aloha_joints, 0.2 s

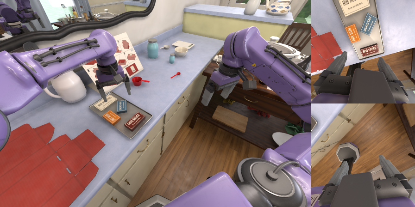R joints 74 94 136 122 -7 -153 96, 345 -403 210, 0 0 -100, 0 -100 0, 94. L joints 133 -12 41 55 7 -98 71, 552 -42 194, 0 0 -100, 0 -100 0, 94. Torso joints 749. Base. Camera 123 -34 550, 63 -29 -72, -42 -91 0
[2.315, -0.205, 0.724, 0.955, 0.126, -1.715, 1.235, 1.00, 1.295, 1.646, 2.375, 2.123, -0.130, -2.673, 1.681, 1.00, 0.749, 0.000, 0.000, 0.000]

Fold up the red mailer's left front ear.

[2.318, -0.203, 0.724, 0.960, 0.125, -1.713, 1.235, 1.00, 1.295, 1.643, 2.376, 2.125, -0.131, -2.672, 1.684, 1.00, 0.749, 0.000, 0.000, 0.126]
